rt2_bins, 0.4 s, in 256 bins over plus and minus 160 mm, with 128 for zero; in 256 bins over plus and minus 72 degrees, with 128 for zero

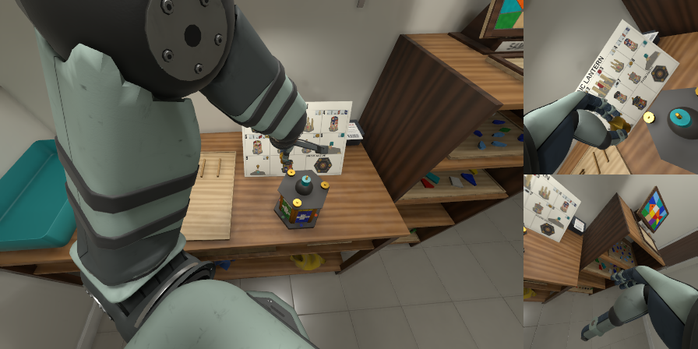R 404 -253 422, 1 0 -100, 100 0 1, 81, tips 13 -10 103, 18 89 104, 3 90 105, -11 90 102. L 480 198 266, 0 0 -100, -89 -45 0, 21, tips 13 -21 104, 21 -54 106, 5 -55 105, -8 -35 47. Base. Head 33 53. Camera 115 40 684, 51 33 -80, 55 -84 0

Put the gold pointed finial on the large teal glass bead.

0 128 128 128 128 128 128 0 128 128 128 128 128 128 128 128 128 128 128 128 130 73 127 128 128 121 236 128 128 128 128 128 128 128 128 128 128 128 128 128 128 128 128 128
